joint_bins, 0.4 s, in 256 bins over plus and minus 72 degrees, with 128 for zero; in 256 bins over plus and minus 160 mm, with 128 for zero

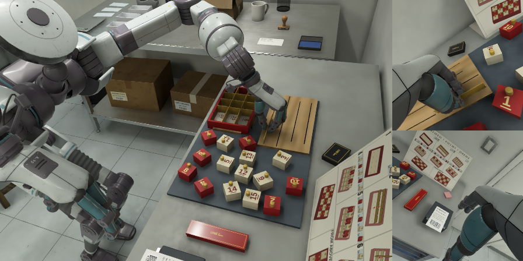R joints 140 81 -63 119 -91 96 -142, 590 -416 284, -1 0 -100, 100 0 -1, 119, tips 21 -14 152, 30 130 154, 6 130 155. L joints 146 51 -109 106 69 -63 63, 822 211 42, -1 -1 -100, -100 -1 1, 0, tips 21 -48 154, 34 -67 155, 9 -67 155. Torso joints 266. Base. Camera 957 -644 765, -33 69 -65, 93 36 -9

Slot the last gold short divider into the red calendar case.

128 128 128 128 128 128 128 255 128 128 128 128 128 128 128 128 128 129 128 129 128 129 127 127 0 128 126 127 128 129 128 128 130 127 128 128 128 128
